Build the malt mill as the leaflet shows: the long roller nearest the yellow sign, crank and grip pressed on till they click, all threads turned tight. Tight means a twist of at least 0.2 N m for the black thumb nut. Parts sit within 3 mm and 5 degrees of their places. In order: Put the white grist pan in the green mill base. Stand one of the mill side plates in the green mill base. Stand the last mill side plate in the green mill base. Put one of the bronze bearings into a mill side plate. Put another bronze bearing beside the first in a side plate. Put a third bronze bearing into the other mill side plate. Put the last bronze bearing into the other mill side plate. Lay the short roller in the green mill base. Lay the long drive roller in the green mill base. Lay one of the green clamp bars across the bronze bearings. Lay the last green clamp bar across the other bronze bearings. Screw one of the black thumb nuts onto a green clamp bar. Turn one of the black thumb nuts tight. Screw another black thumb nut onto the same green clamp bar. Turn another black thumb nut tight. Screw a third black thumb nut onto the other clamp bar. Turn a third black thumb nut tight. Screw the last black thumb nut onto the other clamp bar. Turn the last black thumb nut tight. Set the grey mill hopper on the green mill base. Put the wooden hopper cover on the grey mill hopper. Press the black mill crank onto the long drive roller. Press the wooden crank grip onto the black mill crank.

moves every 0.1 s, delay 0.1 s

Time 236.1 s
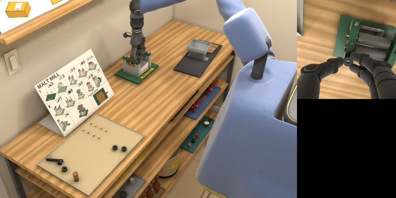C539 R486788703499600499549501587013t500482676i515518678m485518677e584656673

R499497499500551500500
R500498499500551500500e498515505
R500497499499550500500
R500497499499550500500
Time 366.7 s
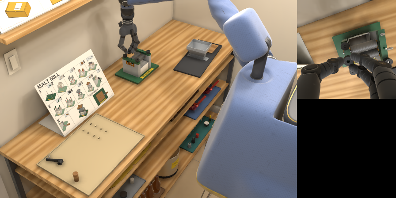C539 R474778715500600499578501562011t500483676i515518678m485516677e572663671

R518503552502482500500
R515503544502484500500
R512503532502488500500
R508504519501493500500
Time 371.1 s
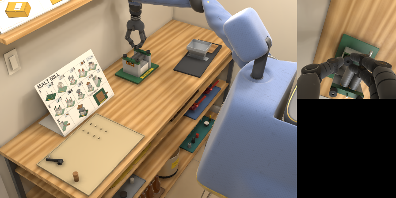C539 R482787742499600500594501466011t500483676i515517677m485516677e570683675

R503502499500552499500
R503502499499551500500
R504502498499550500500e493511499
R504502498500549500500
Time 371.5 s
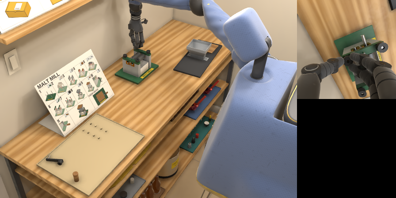C539 R483787743499600500544500410011t500483676i515517677m485516677e570688676

R503501498500549499500
R504502498499548499500e492507497
R503502497499547500500e493503498
R503501497500547500500
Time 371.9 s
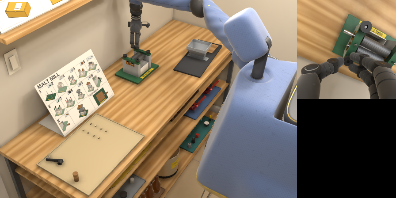C539 R483787743499600500473500404011t500483676i515517677m485516677e570689677

R504501497500548500500e495508500
R503502496499548500500e493503498
R502501496499547500500e493504498
R502501496499547500500e493507499
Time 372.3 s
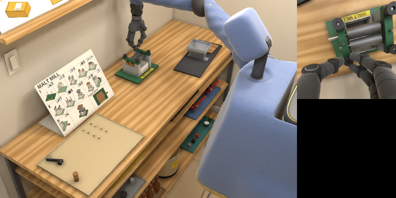C539 R484787743499600500417499444011t500483676i515518677m485517678e572689677

R502502496499547500500t500511495i500490496e493507499
R501501496500547499500e493504497
R501501496500548499500e491505497
R500501496499548500500e494506498
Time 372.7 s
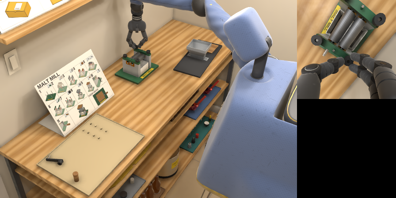C539 R484787742499600500401499511011t500484676i515518677m485517678e573689678

R500501496499547500500t500511495i500488496m500493498e494506498
R500501496500547500500e492505498
R500501497500548500500e491506498
R500501497499547500500e491505497
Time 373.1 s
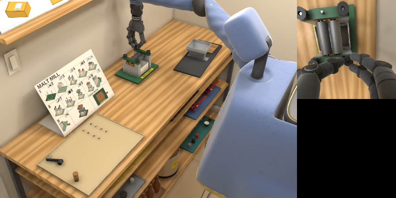C539 R484787741499600500432499574011t500483676i515518677m485517677e573689678

R500501497499547500500e491505497
R500501498500543500500
R500501498500526500500e490504497
hold
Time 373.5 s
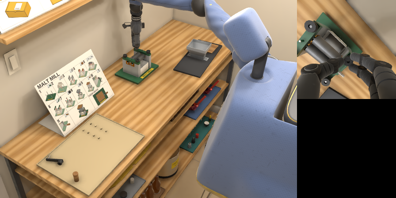C539 R483787741500600500494500600011t500483676i515518677m485516677e573690678

hold
hold
R501498498
hold
hold
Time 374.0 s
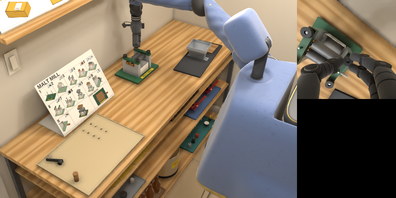C539 R483787741500600500501500600011t500483676i515518677m485516677e572688677

hold
R501498498
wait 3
Rt500511496i500490497m500495499
R501499498t500505498i500495498m500498499
R501500498t500499500i500501500m500501500
R501501498500501500500t500498500i500502500m500502500e491502497
Rt500497500i500503500m500503500
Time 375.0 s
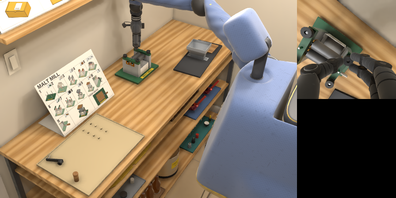C539 R483787741500600500501500600014t500482676i515519677m485517677e572688677

Rt500496500i500504500m500504500
Rm500504500
Ri500503500
R501497498500499500500t500498500i500501500m500502500
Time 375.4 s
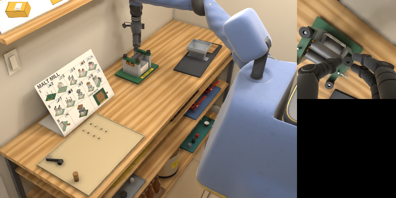C539 R484788741500600500502500600022t500478676i515523677m485521678e572688677

R501497498500485500500m500502500e492497496
R501498498500466500500t500498501
R502498498501455500500i500500501
R502498499501450500500
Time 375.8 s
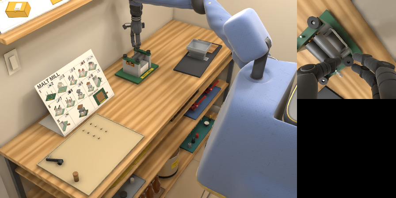C539 R484788741500600500469500595025t500475676i515524677m485523678e572685677

R503498500500450500500t500499500e491493495
R502498500500449500500
R502497500501451500500
R501498499501455500500
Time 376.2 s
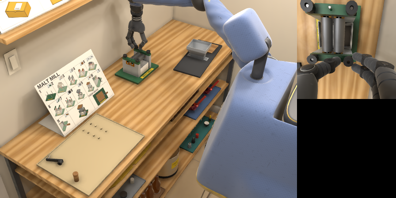C539 R484787741500600500412500547027t500474677i515524678m485524678e572681676

R501499499500458500500
R500498499500456500500
R500498500501451500500
R500498500501447500500
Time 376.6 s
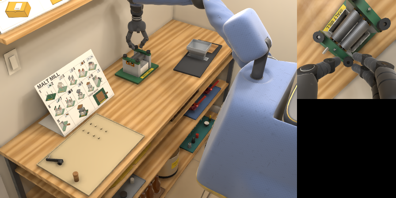C539 R484788742499600500402499481027t500474677i515524678m485524678e571677675

R500497500501447500500e486492493
R499497499501449500500
R499498499501452500500
R499498499500454500500
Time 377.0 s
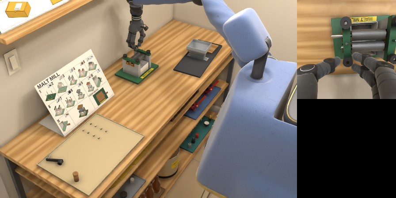C539 R484787742500600500444500417027t500474677i515524678m485524678e568671672

R499498499500454500500
R499498498501453500500
R500498498501453500500
R500498498501453501500
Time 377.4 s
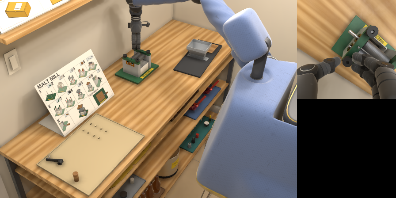C539 R483788743500600500511500401027t500474677i515524678m485524678e566668670

R499498498500452500500
R500498498500452500500
R499498496501452500500
R500498497501452500500
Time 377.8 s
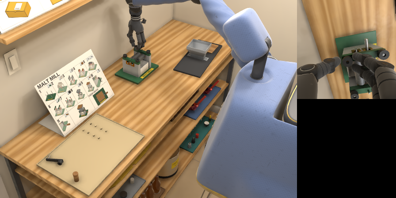C539 R483788742500600500574500433027t500474677i515524678m485524678e566669670

R500497497500452500500
R500498497500452500500
R501498497501452500500
R501498497501452500500
